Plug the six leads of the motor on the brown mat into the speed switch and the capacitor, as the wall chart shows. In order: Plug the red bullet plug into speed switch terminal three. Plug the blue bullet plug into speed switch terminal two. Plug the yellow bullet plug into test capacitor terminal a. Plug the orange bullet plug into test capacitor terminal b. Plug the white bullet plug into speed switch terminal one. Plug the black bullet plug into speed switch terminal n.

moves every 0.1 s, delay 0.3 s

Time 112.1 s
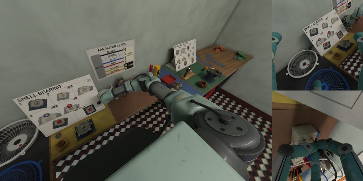C548 R442657380483570569480429567002t500493641i509501644m490499644e517589343 L359579214502525597598479504142t500582647i571459647m429459647e411607141 E467548

R503495498t500506497i479492487m522493486
Rt500505498i481493489m521494488
R502495499t500504498i482494489m519495489
R502496499t500504498i482495490m519496490
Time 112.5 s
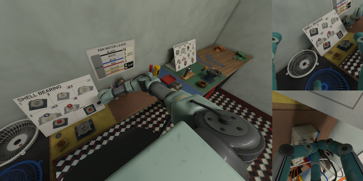C548 R442657380483570569480429567002t500493641i509501644m490499644e517589344 L359579214502525597598479504142t500582647i571459647m429459647e411607141 E467548

Ri483495490m518496490
Rt500504498i483495491m518496491
hold
R500498500497500500500i484496491m517497491e496495501
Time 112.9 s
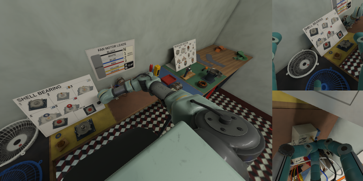C548 R442656379483570569480429567002t500492642i510501644m490499645e518589344 L359579214502525597598479504142t500582647i571459647m429459647e412607140 E467548

R499497499492502500500t500504498e495491502
R499497498490502500500
R500498499
R501501500496501500500
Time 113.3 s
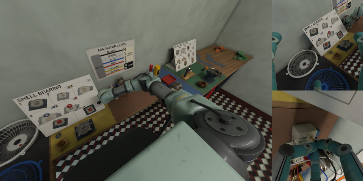C548 R442656379484571568480430568002t500492642i509501645m490499645e517587344 L359579214502525597598479504142t500582647i571459647m429459647e411607141 E467548

R502501502i484496491
R502502502
R502502501
R501502500
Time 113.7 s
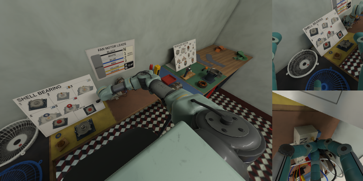C548 R442656379485576563482435574002t500492642i509501645m490499645e517586344 L359579214502525597598479504142t500582647i571459647m429459647e411607141 E467548

R501502499
hold
hold
Rm517496491
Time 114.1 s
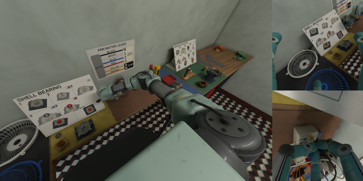C548 R442657380485576563482435574002t500492642i509501645m490499645e517586344 L359579214502525597598479504142t500582647i571459647m429459647e411607141 E467548

hold
R501499500500500500500
hold
hold
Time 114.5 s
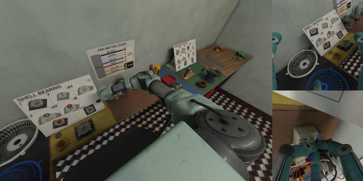C548 R442657380485576563482435574002t500492642i509501645m490500645e517586344 L359579214502525597598479504142t500582647i571459647m429459647e411607141 E467548

hold
hold
R501498499
R501497499501500500500t500503499i485495492m517497491
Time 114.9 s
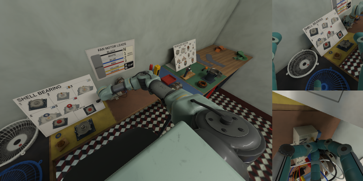C548 R442657380485576563482435574002t500492642i509501645m490499645e517586344 L359579214502525597598479504142t500582647i571459647m429459647e411607141 E467548

R501497498504500500500i485496492m516497492
R502497498508500499500i486496493
R502499497511500498500
R502500497511500498500
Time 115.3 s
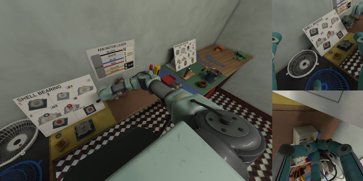C548 R442657379485576563482435574002t500492643i509501645m490499645e516586344 L359579214502525597598479504142t500582647i571459647m429459647e411607141 E467548

R502500497508500498500
R502499499505500499500
hold
hold
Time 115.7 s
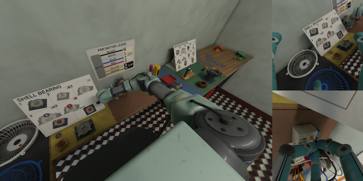C548 R442657379486569571480428566002t500492643i509501645m490499645e515589343 L359579214502525597598479504142t500582647i571459647m429459647e411607141 E467548

hold
R501499499t500503499
R501500499
hold
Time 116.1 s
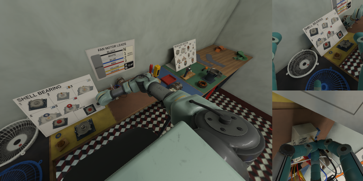C548 R442657379487567573480426564002t500492643i509501645m490499645e515589342 L359579214502525597598479504142t500582647i571459647m429459647e411607140 E467548

R502501499m516497492
R502502499
hold
R501501500
hold
Ri485495492
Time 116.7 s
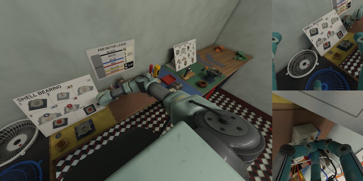C548 R442657379487567573480426564002t500492643i509501645m490500646e515590342 L359579214502525597598479504142t500582647i571459647m429459647e411607141 E467548

hold
hold
R502501499t500504498
R502502499
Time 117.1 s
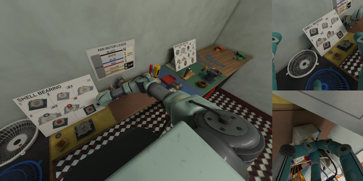C548 R442658379487567573480426564002t500492643i509501646m490500646e514590342 L359579214502525597598479504142t500582647i571459647m429459647e411607141 E467548

R502503500
R502504500i485495492
Rm516496492
Ri486495492
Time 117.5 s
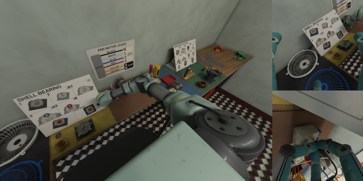C548 R442658379487567573480426564002t500492643i509502646m490500646e514590342 L359579214502525597598479504142t500582647i571459647m429459647e411607141 E467548

Rt500502499i486495493m515496492
Rt500496504i501504501m500505501
Rm500505500
Rt500497503i501504501m500506500
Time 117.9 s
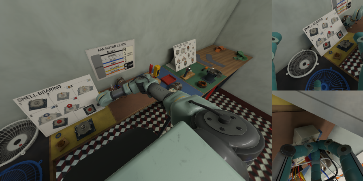C548 R442659379487567573480426564002t500493643i509503646m490501646e514591342 L359579214502525597598479504142t500582647i571459647m429459647e411607141 E467548

R501499501m500505500
Rm501503500
hold
Ri500499500
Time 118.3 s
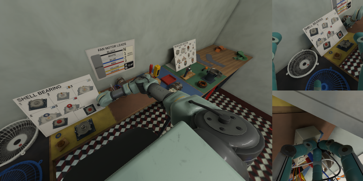C548 R442659379487567573480426564007t500489647i510507647m490507647e514591342 L359579214502525597598479504142t500582647i571459647m429459647e411607141 E467548

Rm501500500
Rm501499500
Rm500498500
Rt500497500i502501500m497499500
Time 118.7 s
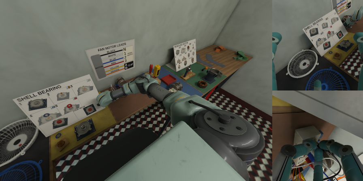C548 R442659379487567573480426564008t500489647i510506647m490508647e514591342 L359579214502525597598479504142t500582647i571459647m429459647e411607141 E467548

R501498499t500492500i506504500m492503500
R502497499m493503500
R502496498
R502496498t500496500m498501500
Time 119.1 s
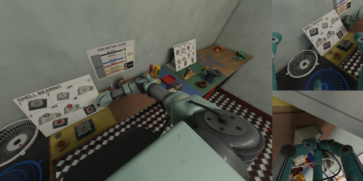C548 R442659379487567573480426564012t500486647i512507647m488507647e514591342 L359579214502525597598479504142t500582647i571459647m429459647e411607141 E467548

R501495499t500497500
R501494499t500497500
R501492500498500500500t500499500
R501492500496499499500t500501500
